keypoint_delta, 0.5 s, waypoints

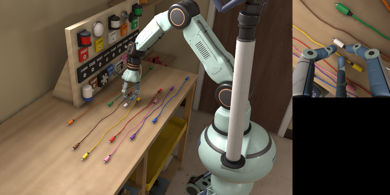R -62 829 1234, -15 95 -28, 45 32 83, 23, tips 0 -19 147, 17 10 146, -16 9 146. Base. Camera 877, 2 56 83, 100 -4 0

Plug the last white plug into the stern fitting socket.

R493528490500499494505502501t500498500i502501500m498501500 B500500500
